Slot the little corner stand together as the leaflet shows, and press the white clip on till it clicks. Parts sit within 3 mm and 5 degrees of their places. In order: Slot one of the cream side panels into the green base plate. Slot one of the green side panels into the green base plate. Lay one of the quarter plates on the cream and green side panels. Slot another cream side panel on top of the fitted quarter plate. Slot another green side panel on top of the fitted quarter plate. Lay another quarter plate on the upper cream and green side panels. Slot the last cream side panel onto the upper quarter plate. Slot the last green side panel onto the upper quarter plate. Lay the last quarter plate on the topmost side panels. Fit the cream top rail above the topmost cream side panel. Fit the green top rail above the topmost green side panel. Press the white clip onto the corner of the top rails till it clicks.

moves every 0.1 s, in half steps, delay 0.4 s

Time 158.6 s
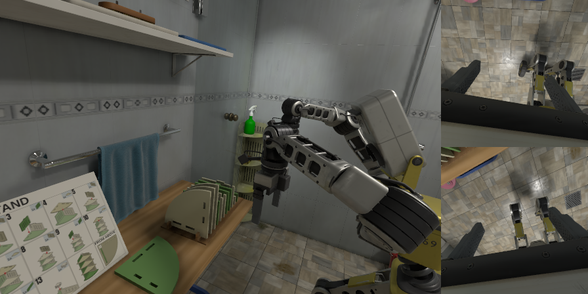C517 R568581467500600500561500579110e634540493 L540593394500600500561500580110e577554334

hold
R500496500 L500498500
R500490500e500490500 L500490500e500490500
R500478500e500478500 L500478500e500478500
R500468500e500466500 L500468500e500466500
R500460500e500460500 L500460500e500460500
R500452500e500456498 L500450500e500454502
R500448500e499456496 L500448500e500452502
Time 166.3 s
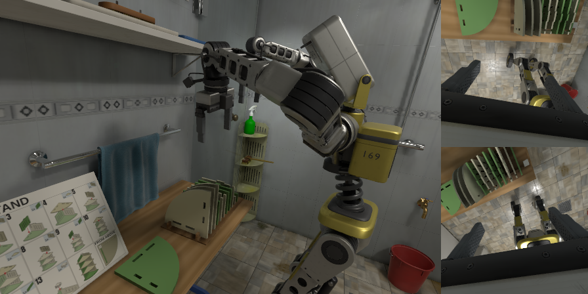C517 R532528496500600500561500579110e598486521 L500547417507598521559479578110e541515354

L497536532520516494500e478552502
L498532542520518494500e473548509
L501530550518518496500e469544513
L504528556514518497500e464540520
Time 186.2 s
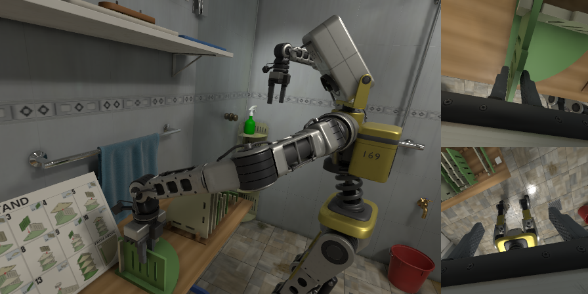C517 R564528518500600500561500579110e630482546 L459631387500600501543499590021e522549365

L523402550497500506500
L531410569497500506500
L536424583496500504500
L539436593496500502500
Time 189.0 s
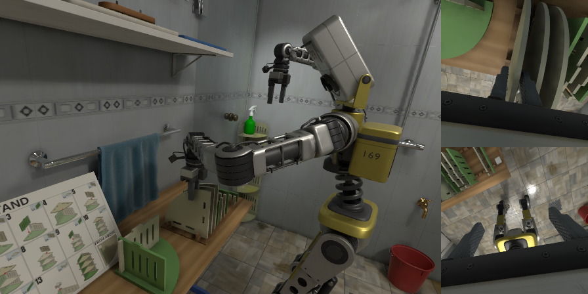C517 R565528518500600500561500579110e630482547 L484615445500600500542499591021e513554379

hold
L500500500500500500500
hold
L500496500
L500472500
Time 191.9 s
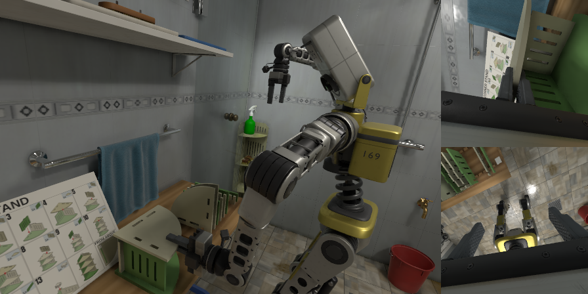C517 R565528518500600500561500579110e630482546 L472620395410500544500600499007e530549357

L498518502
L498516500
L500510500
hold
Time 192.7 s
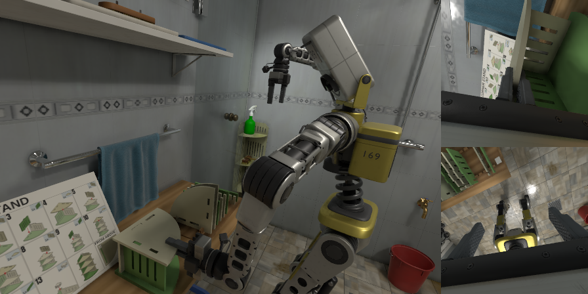C517 R565528518500600500561500579110e630482546 L471623395410500543500600500007e529553359

hold
L506500497
L517500492
L533500485
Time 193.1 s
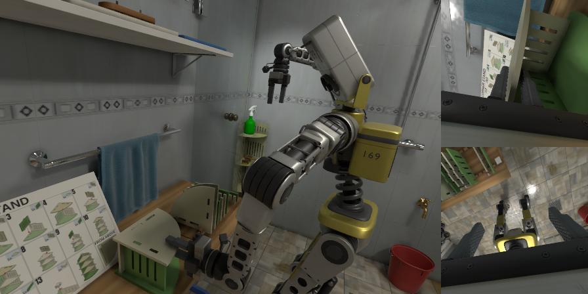C517 R565528518500600500561500579110e630482546 L471624395410500543500600500021e529553359

L548500477
L564496476502494496500
L585488482505482489500
L575476505508464483500
L531466547514444475500
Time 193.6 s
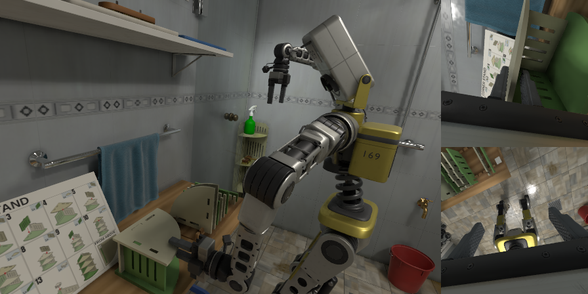C517 R565528518500600500561500579110e630482547 L476624393410500543500600500021e530553358

L490458583519438466500
L470458601526448461500
L464460604534462458500
L462462604544474455500
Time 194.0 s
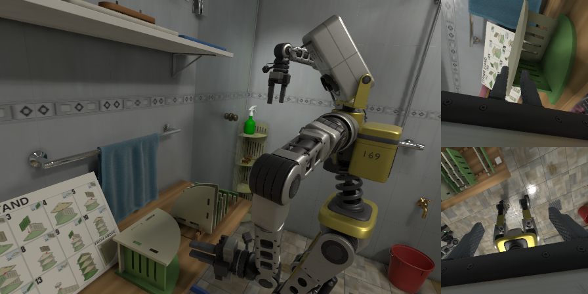C517 R565528518500600500561500579110e630482546 L491620392403507525509599505021e531549356

L460460606552486453500
L461458610560498452500
L463456612563504451500
L465458616565504449500
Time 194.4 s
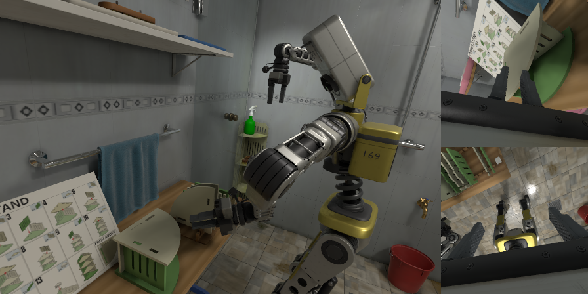C517 R565528518500600500561500579110e630482546 L485612413406534495531589532021e528549359

L476462621559500448500e471500527
L490474624547492443500
L511488626528482437500
L536508619503476433500
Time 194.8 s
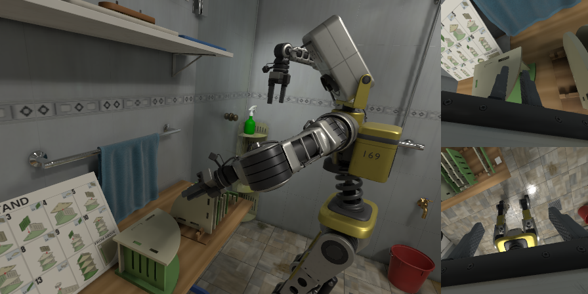C517 R565528518500600500561500579110e630482546 L477602436424563515556552564021e526546360

L555526609483472433500e429534656
L566544598469472435500e446528668
L565558584466476443500e469526656
L553576565474482456500
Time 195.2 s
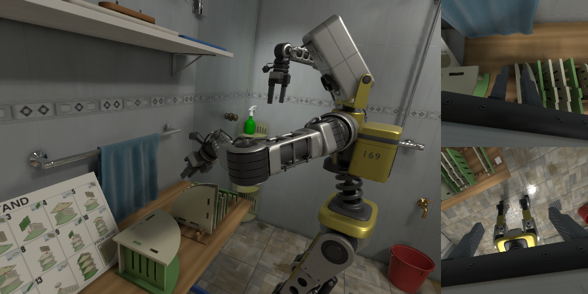C517 R565528518500600500561500579110e630482546 L476598463453583530561506579021e513552379

L534578541483488472500
L516564517
L504540504
L500518500500500500500
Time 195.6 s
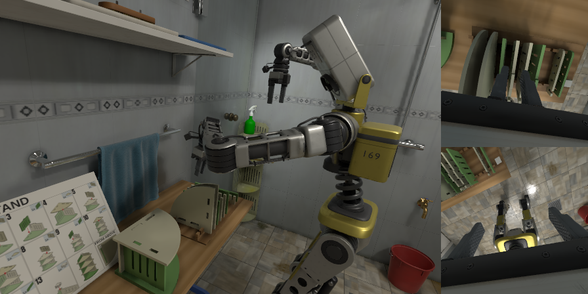C517 R565528519500600500561500579110e630483546 L489608482491599505546499589021e505558411

hold
hold
hold
L498520500
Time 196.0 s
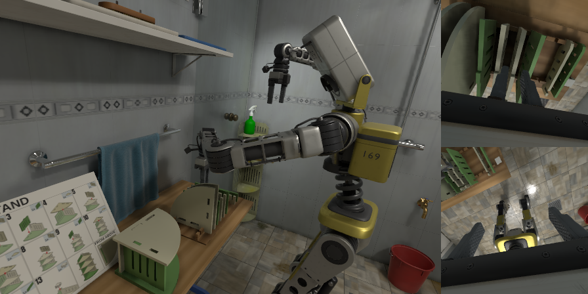C517 R565528518500600500561500579110e630482546 L492619486500600500542500591021e506562415

L498542500
L500552500
L500544500
L500526500
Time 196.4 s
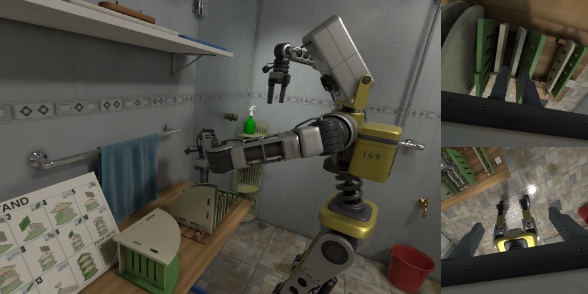C517 R565528518500600500561500579110e630483546 L492620486500600500542500591021e507562416

hold
hold
hold
L500500500502500500479
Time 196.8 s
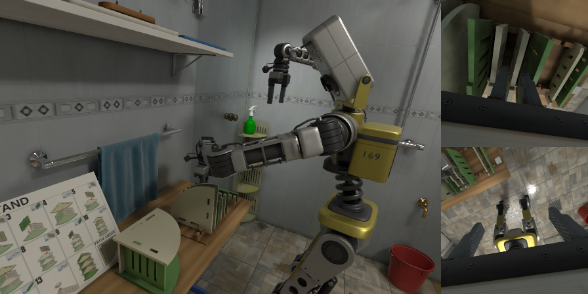C517 R565528518500600500561500579110e630483546 L492630486500600499542500591021e508566416

hold
L500500500500500500500
hold
L500494500
L500480500
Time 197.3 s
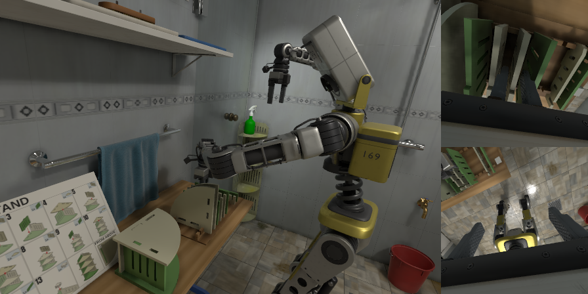C517 R565528518500600500561500579110e630483546 L492630486500600500542500591007e508566416

L500462500
L500448500
L498426498
L496398498502504498500e487456493
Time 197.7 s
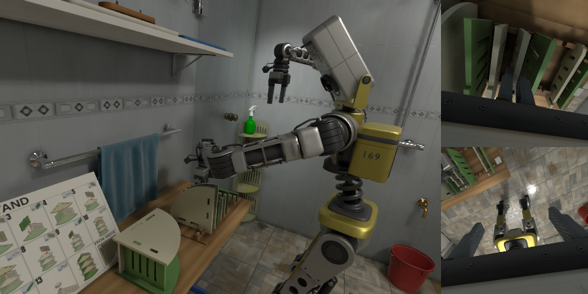C517 R564528518500600500561500579110e630483546 L492629486500600500542500591007e508566416

L493380493504510496500e487448487
L485376487507516493500e488446483
L476380480513524489500
L465386471517534484500
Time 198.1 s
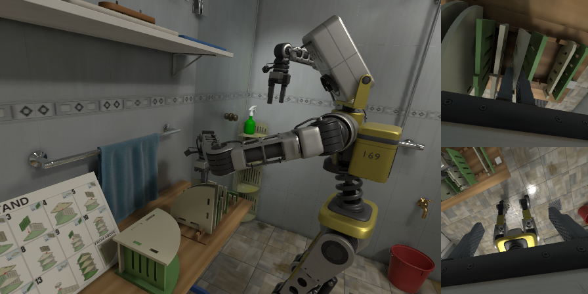C517 R564528518500600500561500579110e630482546 L492616486500600500543500591007e506560415

L455400456519544486500
L445416437519552490500
L440440420516558496500
L434464406513562505500
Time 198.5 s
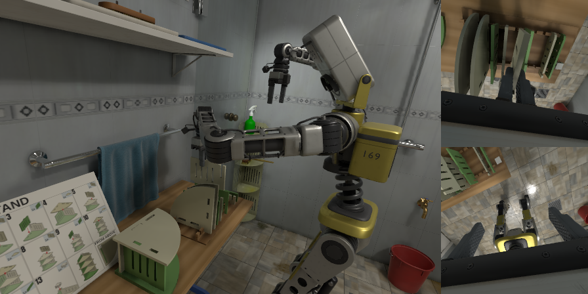C517 R565528518500600500561500579110e630482547 L488590483507599507555490583007e504549410

L433486396509562513500
L435502390508560517500
L439516390504560518500
L439528392500560518500e515496450
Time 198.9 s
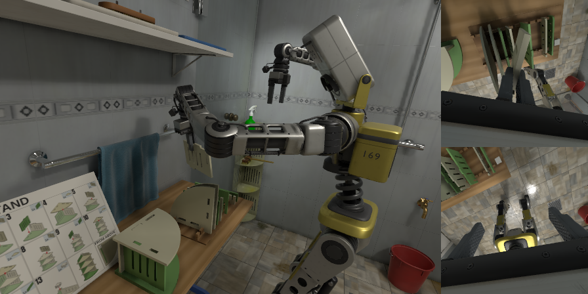C517 R565528518500600500561500579110e630482547 L476574468517597515581477554007e504544402

L443542395496562517500e516498456
L447554397492562517500e514506462
L452566404490558517500e515510464
L459572416489552515500
